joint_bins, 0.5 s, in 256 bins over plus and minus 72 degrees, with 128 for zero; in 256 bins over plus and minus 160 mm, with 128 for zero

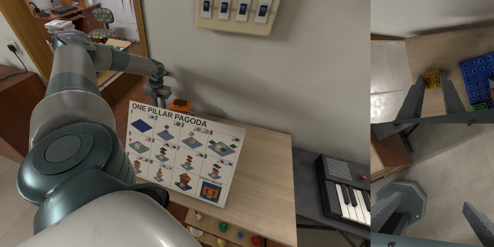R joints 103 62 -85 132 -74 98 -108, 432 -293 1104, 0 0 -100, 0 -100 0, 128. L joints 93 82 -124 77 -82 60 -156, 444 737 819, 0 0 -100, 54 -84 0, 30. Torso joints 740. Base. Head 52 45. Camera 104 66 1468, 43 56 -71, 79 -61 0

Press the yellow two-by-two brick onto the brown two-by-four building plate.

128 128 128 128 128 128 128 255 137 134 135 135 121 144 133 41 128 128 128 128 128 128
